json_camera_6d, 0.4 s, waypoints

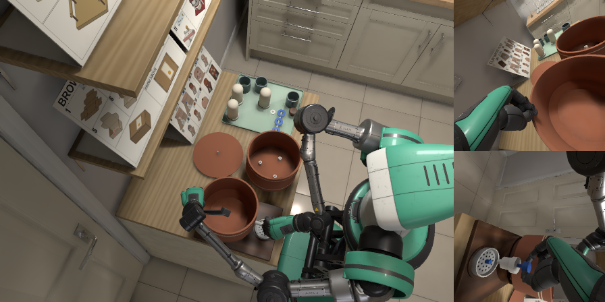R 150 260 1426, -38 -17 91, -82 52 -24, 8, tips 15 30 124, 16 62 125, 7 45 63, -10 43 56, -22 42 51. L -97 190 1398, 0 43 90, 9 90 -43, 0, tips 16 -55 119, 25 -51 126, 6 -46 123, -10 -41 62, -22 -40 57. Base. Camera 1556, 0 -43 -90
{"right": {"position": [0.150, 0.260, 1.426], "rotation": [0.428, 0.840, 0.334, -0.822, 0.516, -0.243], "gripper": 0.008, "thumb": [0.015, 0.030, 0.124], "index": [0.016, 0.062, 0.125], "middle": [0.007, 0.045, 0.063], "ring": [-0.010, 0.043, 0.056], "little": [-0.022, 0.042, 0.051]}, "left": {"position": [-0.097, 0.190, 1.398], "rotation": [0.996, -0.084, 0.040, 0.093, 0.900, -0.425], "gripper": 0.000, "thumb": [0.016, -0.055, 0.119], "index": [0.025, -0.051, 0.126], "middle": [0.006, -0.046, 0.123], "ring": [-0.010, -0.041, 0.062], "little": [-0.022, -0.040, 0.057]}, "base": [0.000, 0.000, 0.000]}

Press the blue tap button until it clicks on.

{"right": {"position": [0.149, 0.262, 1.430], "rotation": [0.429, 0.840, 0.333, -0.821, 0.516, -0.243], "gripper": 0.000, "thumb": [0.018, 0.043, 0.120], "index": [0.017, 0.051, 0.122], "middle": [0.007, 0.045, 0.063], "ring": [-0.010, 0.043, 0.056], "little": [-0.022, 0.042, 0.051]}, "left": {"position": [-0.098, 0.194, 1.403], "rotation": [0.996, -0.086, 0.038, 0.094, 0.897, -0.432], "gripper": 0.000, "thumb": [0.016, -0.048, 0.122], "index": [0.022, -0.044, 0.123], "middle": [0.005, -0.048, 0.124], "ring": [-0.010, -0.041, 0.062], "little": [-0.021, -0.040, 0.057]}, "base": [0.000, 0.000, 0.000]}
